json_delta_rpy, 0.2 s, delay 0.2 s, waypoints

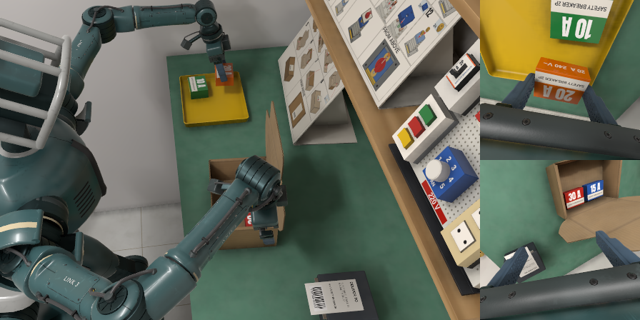R 503 -171 1081, 17 36 -92, 6 92 38, 110. L 504 542 910, 22 -3 -97, 9 100 -1, 75. Base. Camera 344 -842 1946, 11 69 -72, 99 -15 0

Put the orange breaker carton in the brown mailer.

{"right": {"position": {"x": 1.0, "y": 0.8, "z": 0.4}}, "left": {"position": {"x": -4.8, "y": -78.7, "z": 40.1}, "rotation": {"roll": 0.6, "pitch": 0.6, "yaw": -0.3}, "grip": 0.65}, "base": {"forward": -0.1, "left": -0.5, "turn_left": 0.0}}
